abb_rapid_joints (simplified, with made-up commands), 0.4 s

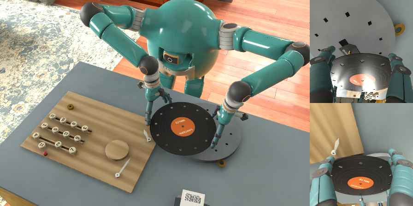R joints 148 48 -109 103 -60 57 91, 484 8 84, 7 19 -98, -95 31 -1, 126, tips 0 -75 145, 12 72 147, -12 74 146. L joints 127 86 -94 104 -66 76 47, 511 250 84, 2 -20 -98, 100 8 1, 126, tips 0 75 145, 12 -70 148, -12 -73 147. Torso joints 372. Base. Camera 1198 208 986, -63 -19 -75, -29 96 0
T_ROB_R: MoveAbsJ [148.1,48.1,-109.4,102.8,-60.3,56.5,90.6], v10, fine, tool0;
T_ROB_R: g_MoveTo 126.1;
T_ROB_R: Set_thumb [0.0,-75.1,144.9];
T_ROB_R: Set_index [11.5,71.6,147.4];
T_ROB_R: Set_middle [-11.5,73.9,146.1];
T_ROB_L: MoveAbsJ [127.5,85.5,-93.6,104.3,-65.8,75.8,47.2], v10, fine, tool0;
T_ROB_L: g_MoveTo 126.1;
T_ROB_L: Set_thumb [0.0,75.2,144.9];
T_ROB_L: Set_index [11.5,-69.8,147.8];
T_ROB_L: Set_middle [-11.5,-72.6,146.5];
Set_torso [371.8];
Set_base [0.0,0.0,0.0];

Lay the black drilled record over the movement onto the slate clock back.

T_ROB_R: MoveAbsJ [151.7,37.4,-107.3,103.2,-60.3,53.1,104.5], v300, fine, tool0;
T_ROB_R: g_MoveTo 113.6;
T_ROB_R: Set_thumb [0.0,-68.4,147.4];
T_ROB_R: Set_index [11.5,69.3,147.4];
T_ROB_R: Set_middle [-11.5,69.9,147.1];
T_ROB_L: MoveAbsJ [125.0,96.9,-92.4,108.3,-65.1,78.9,36.2], v200, fine, tool0;
T_ROB_L: g_MoveTo 113.9;
T_ROB_L: Set_thumb [0.0,68.3,147.0];
T_ROB_L: Set_index [11.5,-68.4,147.7];
T_ROB_L: Set_middle [-11.5,-67.9,147.6];
Set_base [0.0,0.2,0.0];
